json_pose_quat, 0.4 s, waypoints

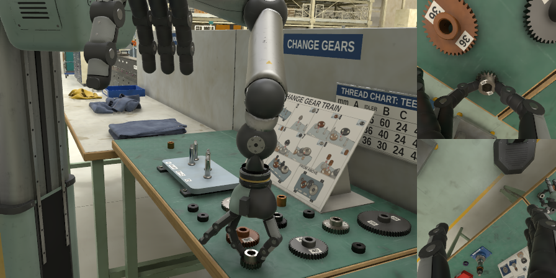R 375 -397 422, 0 0 -100, 0 100 0, 126, tips 0 -75 145, 23 74 147, 0 74 147, -23 74 147. L 435 -32 28, 0 0 -100, 97 -23 0, 23, tips 0 22 144, 23 -99 132, 0 -19 145, -23 -99 132. Base. Camera 553 -763 450, -27 93 -25, 96 28 2
{"right": {"position": [0.375, -0.397, 0.422], "rotation": [0.001, 0.000, -1.000, -0.001], "gripper": 0.126, "thumb": [0.000, -0.075, 0.145], "index": [0.023, 0.074, 0.147], "middle": [0.000, 0.074, 0.147], "ring": [-0.023, 0.074, 0.147]}, "left": {"position": [0.435, -0.032, 0.028], "rotation": [0.001, -0.783, -0.622, -0.001], "gripper": 0.023, "thumb": [0.000, 0.022, 0.144], "index": [0.023, -0.099, 0.132], "middle": [0.000, -0.019, 0.145], "ring": [-0.023, -0.099, 0.132]}, "base": [0.000, 0.000, 0.000]}

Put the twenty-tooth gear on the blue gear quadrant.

{"left": {"position": [0.435, -0.030, 0.036], "gripper": 0.007, "thumb": [0.000, -0.010, 0.129], "index": [0.023, -0.089, 0.140], "middle": [0.000, 0.024, 0.119], "ring": [-0.023, -0.089, 0.140]}}
